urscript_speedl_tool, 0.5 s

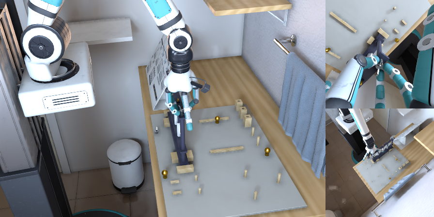R 26 640 948, 0 100 0, -99 0 14, 18, tips 0 -15 148, 112 -36 130, 9 12 147, -11 17 148, -113 -37 129. Camera 1635, -3 55 83, 100 6 0

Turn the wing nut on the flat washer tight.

speedl(in_tool([0.001, -0.001, 0.001, 0.02, 0.00, 0.14]), a=5)
rq_move(255)
set_thumb([0.000, 0.026, -0.017])
set_index([-0.021, 0.007, 0.018])
set_middle([-0.013, -0.017, -0.015])
set_ring([0.016, -0.027, -0.009])
set_little([0.017, 0.006, 0.014])
